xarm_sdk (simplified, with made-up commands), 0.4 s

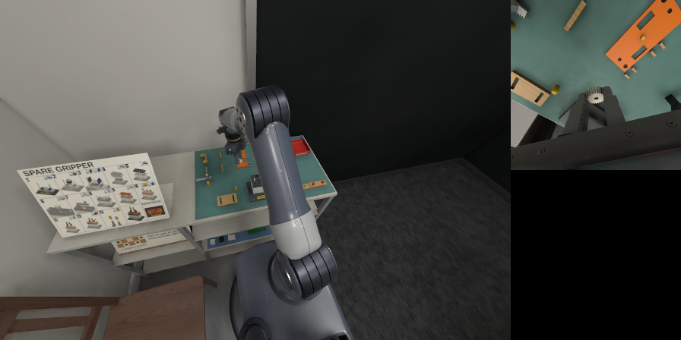R 567 98 115, -12 -8 -99, 84 -54 -6, 23. Base. Head -13 52. Camera 15 151 732, 60 -15 -79, -23 -97 1
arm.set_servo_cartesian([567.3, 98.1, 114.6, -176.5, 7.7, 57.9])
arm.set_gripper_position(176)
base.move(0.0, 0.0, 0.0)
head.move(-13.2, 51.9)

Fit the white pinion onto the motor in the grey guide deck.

arm.set_servo_cartesian([494.9, 37.7, 136.8, -174.4, 18.6, 21.4])
arm.set_gripper_position(0)
base.move(0.1, 0.2, 0.0)
